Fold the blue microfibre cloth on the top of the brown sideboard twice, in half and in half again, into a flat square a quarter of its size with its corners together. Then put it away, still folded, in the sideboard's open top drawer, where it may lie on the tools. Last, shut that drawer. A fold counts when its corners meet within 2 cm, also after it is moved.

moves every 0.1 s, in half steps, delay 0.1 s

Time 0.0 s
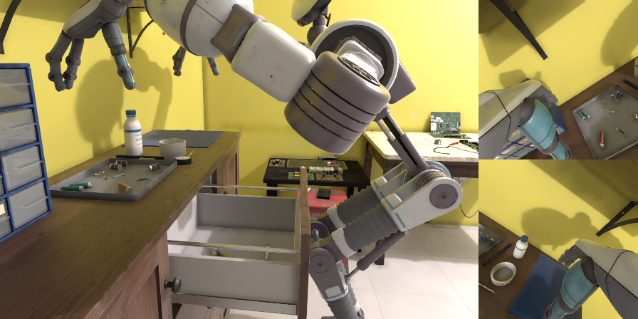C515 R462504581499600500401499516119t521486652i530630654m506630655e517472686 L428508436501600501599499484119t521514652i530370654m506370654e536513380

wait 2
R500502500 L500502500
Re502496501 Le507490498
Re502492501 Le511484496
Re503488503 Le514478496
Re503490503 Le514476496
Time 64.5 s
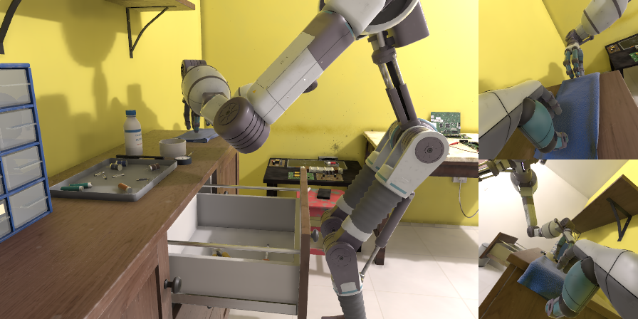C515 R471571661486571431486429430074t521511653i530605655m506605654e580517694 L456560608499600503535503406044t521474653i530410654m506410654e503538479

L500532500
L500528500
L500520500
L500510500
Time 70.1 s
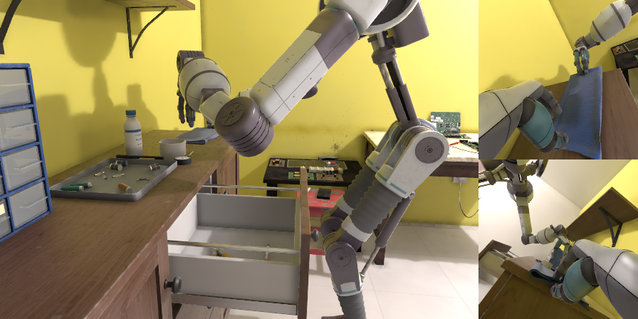C515 R472568658485561423488421440005t521543654i530568656m506568655e580523689 L453551592497600507539507408044t521474653i530410654m506410654e504536465

Rt500507499i500493498m500494499
Rt500505499m500498499
Rt501512497i500492497m500496498
Rt501517495i499489496m500495497
R498498499501500498500t502521493i499487495m501494497 L500498497
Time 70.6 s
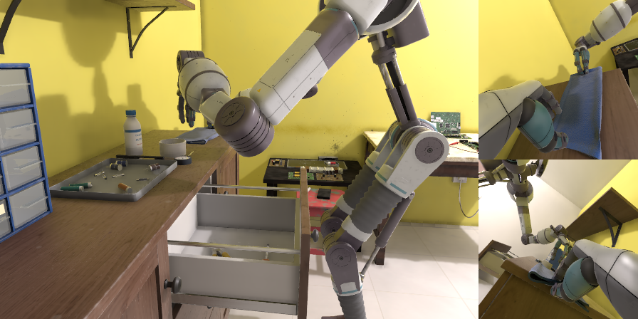C515 R472568658485561423488421440002t521542655i530563655m506564655e580523689 L453551592497600507539507408044t521474653i530410654m506410654e504536465

R494480488508500496500 L499494476
R493460474517500495500t502520494 L497488449500498500500
R490438458525500497500e526452538 L495482419502496501500
R486430448532502495500e520442542 L496478399
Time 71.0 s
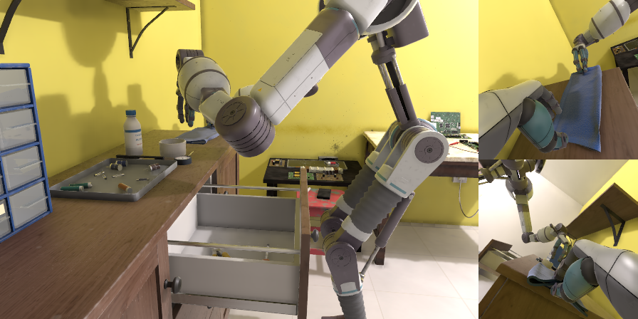C515 R471565656486566426486425435000t521542654i530562655m506562654e582520692 L453550588497600507540507408044t521474653i530410654m506410654e505536461

R484430441533502493500e510440539 L494476390502496501500
R483440438535502492500 L492478388503496500500
R483454435536502493500i499489496 L490486387503496500500
R480462433536502493500 L489488386502496501500
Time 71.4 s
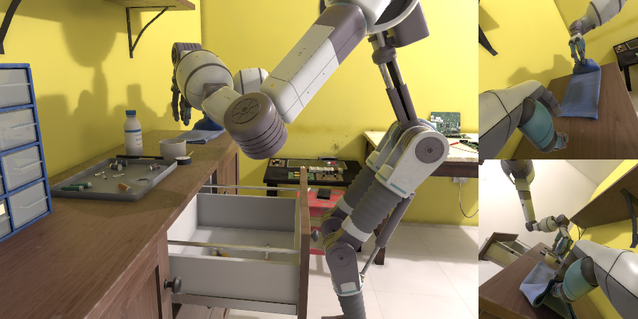C515 R468553646488580441483440422000t521541655i530562655m506562654e584509699 L452546569495600508542509410044t521474653i530410654m506410654e511532442

R479466430536502493500 L486496386503494503500
R479470430537502492500 L485502388504494501500
R478476431537502492500 L483508387504494501500
R479484430537500492500 L482508388503494503500
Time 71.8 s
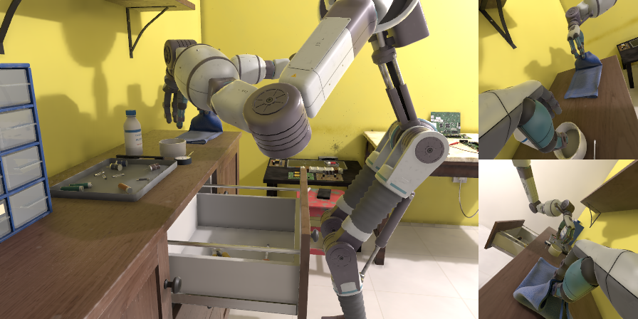C515 R464546632493595468479468408000t521541655i530562655m506562654e577502701 L449544543494599511545513412044t521474653i530410654m506410654e521526422

R481496428537500492500e427488482 L482510391503494503500
R481504428537500492500 L483508397504494501500
R481512428537502492500 L486506415503494500500
R479520427536502493500 L490506438
